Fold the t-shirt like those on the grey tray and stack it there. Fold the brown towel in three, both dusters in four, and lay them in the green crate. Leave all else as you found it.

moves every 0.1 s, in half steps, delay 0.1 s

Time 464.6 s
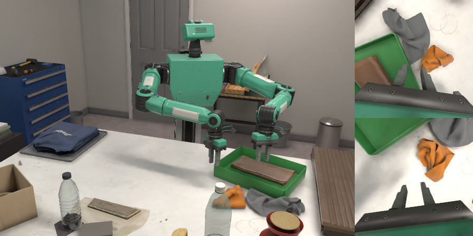C521 R547689586502600491554492416034e465626638 L597678580497599488406493466033e642624670

R507574448503488497500 L486534511501494496500
R506566454502490499497 L488528511501494498497
R505554462502492499500 L491522510501496498500
R503532476 L494514507
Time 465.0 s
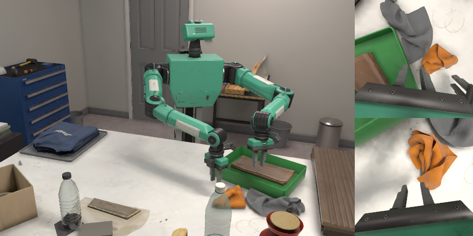C521 R549704575504600495560494420031e477633640 L595685581500599489407496462030e641627669

R500510492
L497498503
hold
hold
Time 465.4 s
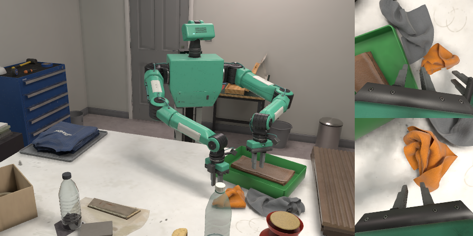C521 R549706574504600495561493421031e479634640 L595686582500599489408496462030e641628669

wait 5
R497498503
hold
hold
hold
R496512499500502500500
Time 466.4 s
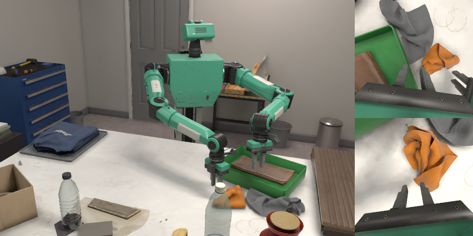C521 R549706574504600495561493421031e479634640 L595686582500599489407496462030e641628669

R495526494500504500500
R495536496500504500500
R496540499500504500500
R498536501
